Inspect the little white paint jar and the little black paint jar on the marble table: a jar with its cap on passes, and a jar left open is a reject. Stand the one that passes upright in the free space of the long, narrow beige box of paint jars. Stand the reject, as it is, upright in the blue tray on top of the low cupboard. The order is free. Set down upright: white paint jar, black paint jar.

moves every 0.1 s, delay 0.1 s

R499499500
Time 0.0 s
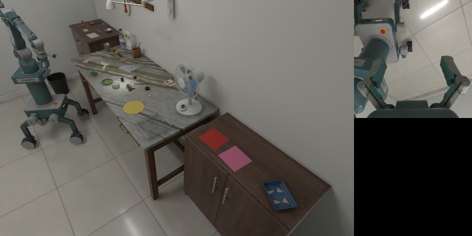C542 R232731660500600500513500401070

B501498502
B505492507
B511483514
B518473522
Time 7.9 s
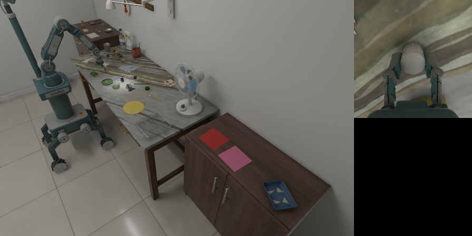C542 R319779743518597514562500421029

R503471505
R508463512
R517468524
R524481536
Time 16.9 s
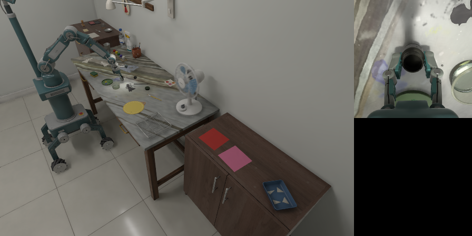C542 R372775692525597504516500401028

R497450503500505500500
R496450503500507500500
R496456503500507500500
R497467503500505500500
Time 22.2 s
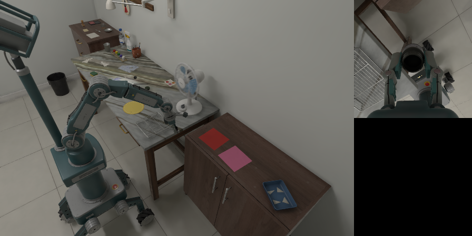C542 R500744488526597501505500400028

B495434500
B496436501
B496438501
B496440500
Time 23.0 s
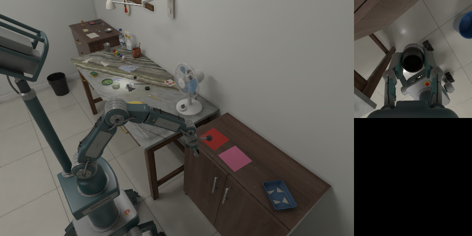C542 R530744442526597502506500400028

B497452500
B497455500
B497458500
B497462501
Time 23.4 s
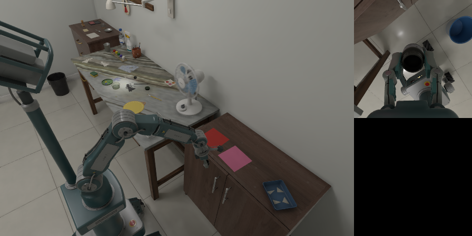C542 R541744424526597502506500400028

B498464501
B498467500
B498470500
B498474500
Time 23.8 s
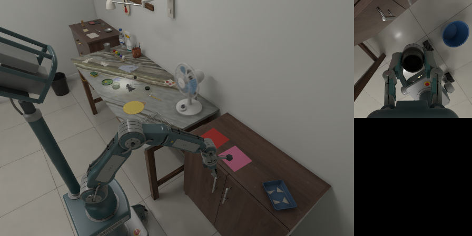C542 R550744411526597502506500400028

B498478500
B499482500
B499485500
B499488500
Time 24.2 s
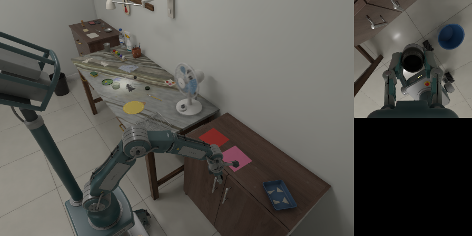C542 R555744403526597502506500400028

B499491500
hold
hold
hold
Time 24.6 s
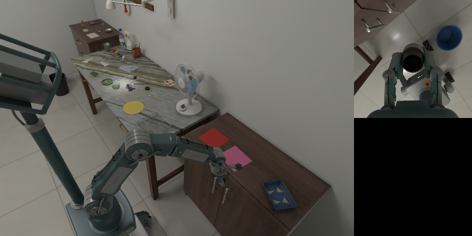C542 R558744399526597502506500400028

hold
hold
hold
B502500500
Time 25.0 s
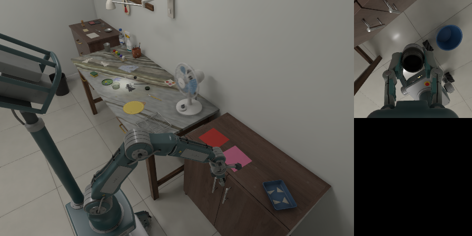C542 R557744400526597502506500400028

B511500500
B525500499
B539500499
B550500499
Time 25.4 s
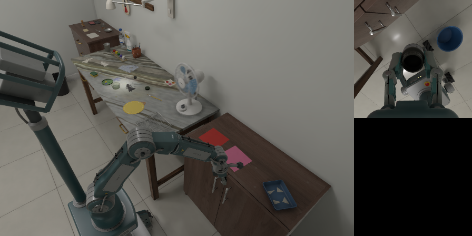C542 R561744402526597502506500400028

B557500499
B560500499
B559500499
B553500499
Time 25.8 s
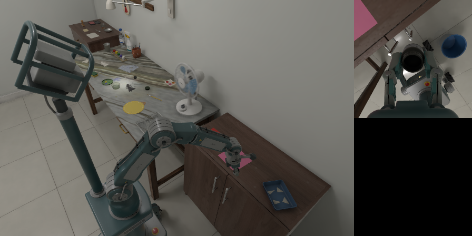C542 R580744416526597501505500400028

B545500499
B533500499
B519500499
hold
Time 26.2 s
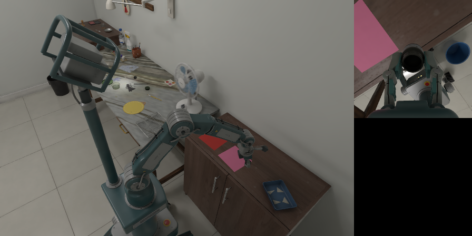C542 R597744428525597501505500400028

hold
hold
hold
hold
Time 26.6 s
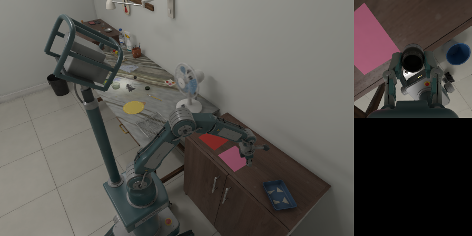C542 R598744428526597501505500400028

R503500496
R509503490
R518508482
R526512475
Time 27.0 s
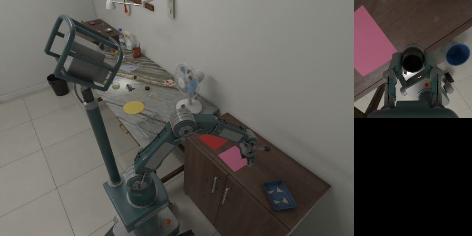C542 R600745426526597501505500400028

R531514470500501500500
R534515467
R535516467
R535516468
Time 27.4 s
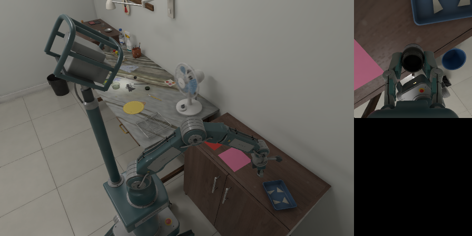C542 R613752414525597501504500400028

R532515470500501499500
R529513473
R520508480
R512504487
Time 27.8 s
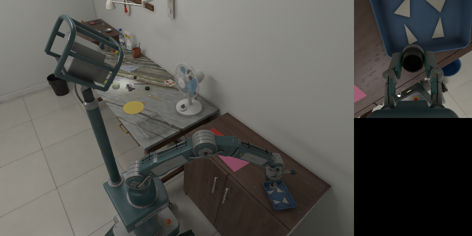C542 R627759401525597501503501400028

R505500495
hold
hold
hold
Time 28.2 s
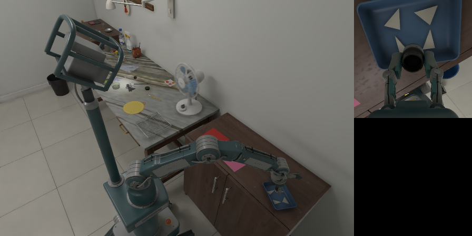C542 R631761398526597501503500400028

R498498500
hold
R500500500
R504503500
R508511500
R511519500
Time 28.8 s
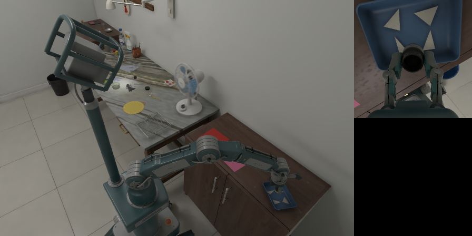C542 R632762398526597501503500400028

R509524500
R504523500
R500518500
R499511500
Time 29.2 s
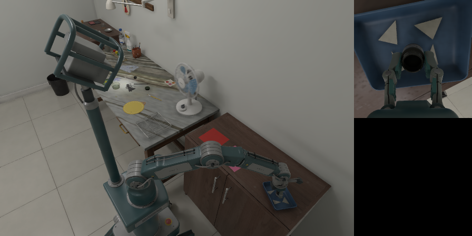C542 R636772398525597501503500400028

R498506500
hold
hold
R498501500500500500522
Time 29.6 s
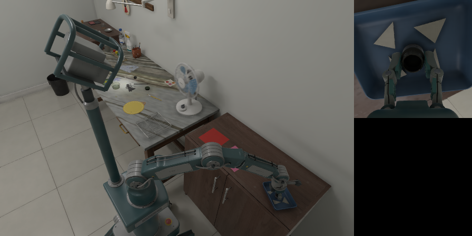C542 R636775398526597501503500400028

hold
hold
hold
R499497500
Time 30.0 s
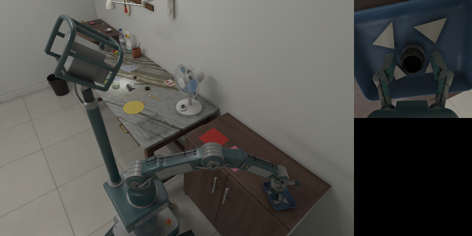C542 R636776398526597501503500400050

hold
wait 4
R498497500
hold
hold
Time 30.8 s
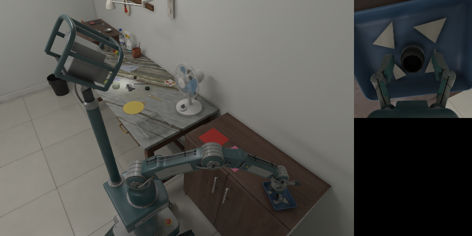C542 R636775397526597501503500400050

hold
R497493500
R496487500
R493476500
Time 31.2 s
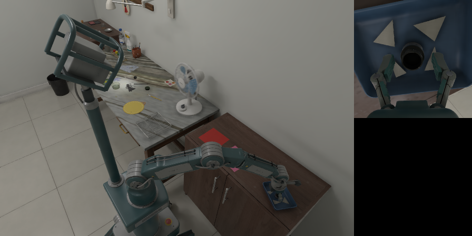C542 R635774397526597501503500400050

R490467500500500500520
R483461500
R478459500
R477462500
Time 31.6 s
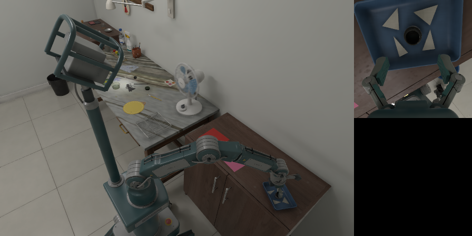C542 R630760397526597501503500400069

R479467500
R484477500
R490486500
R495493500
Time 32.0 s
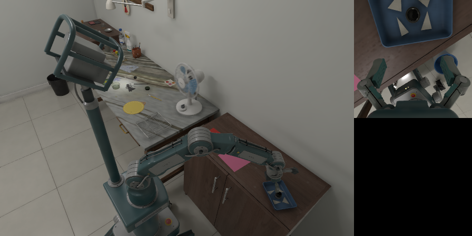C542 R622749397526597501503500400070

hold
hold
hold
hold
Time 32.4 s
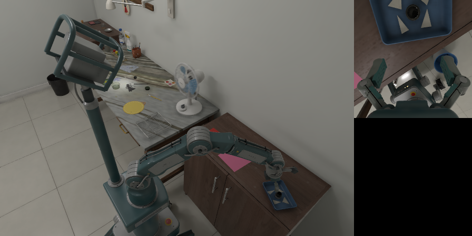C542 R622748397526597501503500400070

hold
hold
hold
hold
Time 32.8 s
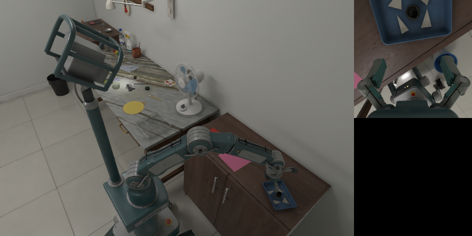C542 R622748397526597501503500400070

hold
hold
hold
hold
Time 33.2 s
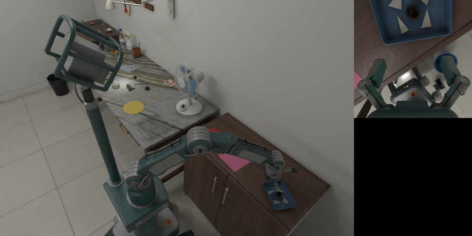C542 R622748397526597501503500400070

done
